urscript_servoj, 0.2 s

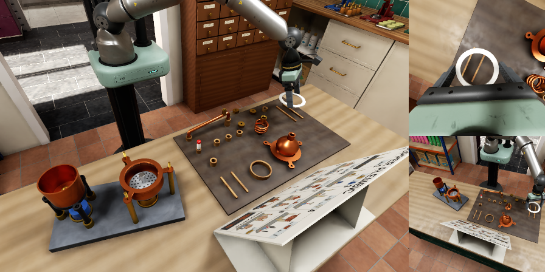R joints -47 62 -6 56 0 42 16, 598 520 94, 30 17 -94, 50 -87 0, 102. Torso joints 583. Base. Camera 1053 -181 588, -61 39 -69, 51 86 4
servoj([-0.8242, 1.0809, -0.1042, 0.9820, -0.0057, 0.7393, 0.2727])
rq_move(19)
set_torso([0.583])
set_base([0.000, 0.000, 0.0000])

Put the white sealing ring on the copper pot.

servoj([-0.7919, 0.9706, -0.1205, 1.1076, 0.0277, 0.7258, 0.2151])
rq_move(42)
set_torso([0.582])
